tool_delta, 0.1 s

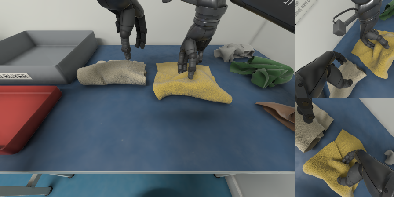R 129 207 292, 0 84 -54, 0 54 84, 51, tips 15 11 125, 24 77 125, 6 78 125, -10 40 66, -21 39 60. L -38 130 306, 0 100 0, -37 0 -93, 60, tips 15 -9 125, 23 -84 125, 7 -84 125, -10 -41 66, -21 -39 60. Base. Head 0 20. Camera 1033, 0 75 66, 100 0 0

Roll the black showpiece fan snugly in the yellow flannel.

R500502499500500500492t500504500i500495500m500495500r500499500l501500499 L500500500500500500499t500500500i500500500m500500500r500500500l500500499 B500500500
